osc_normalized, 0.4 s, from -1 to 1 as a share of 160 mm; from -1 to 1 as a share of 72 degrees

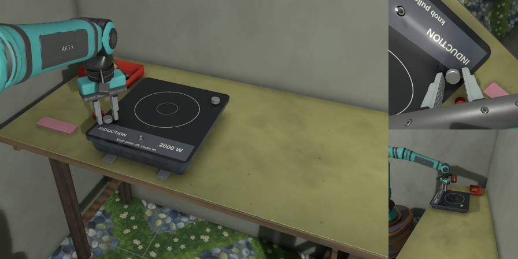R 588 368 77, 0 0 -100, -97 25 0, 32. Base. Camera 175 -365 639, 57 56 -59, 71 -70 1

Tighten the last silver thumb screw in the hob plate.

[-0.002, 0.004, -0.001, 0.001, -0.002, 0.653, 0.41, 0.000, 0.000, 0.000]
